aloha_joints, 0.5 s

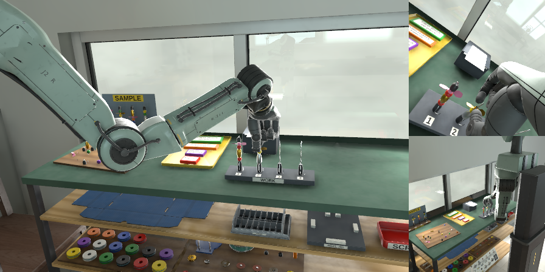R joints 49 26 86 28 -84 -43, 573 -395 92, 5 0 -100, 100 -4 5, 5, tips 22 38 129, 24 74 131, 8 52 87, -14 48 78. Torso joints 672. Base. Camera -364 -591 466, 88 35 -32, 35 -94 -6
[0.854, 0.460, 1.504, 0.496, -1.459, -0.744, 0.05, 0.022, 0.038, 0.129, 0.024, 0.074, 0.131, 0.008, 0.052, 0.087, -0.014, 0.048, 0.078, 0.672, 0.000, 0.000, 0.000]

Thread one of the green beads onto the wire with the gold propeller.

[0.854, 0.469, 1.532, 0.495, -1.491, -0.726, 0.04, 0.022, 0.038, 0.129, 0.024, 0.074, 0.130, 0.008, 0.052, 0.090, -0.014, 0.049, 0.080, 0.672, 0.000, 0.000, 0.000]
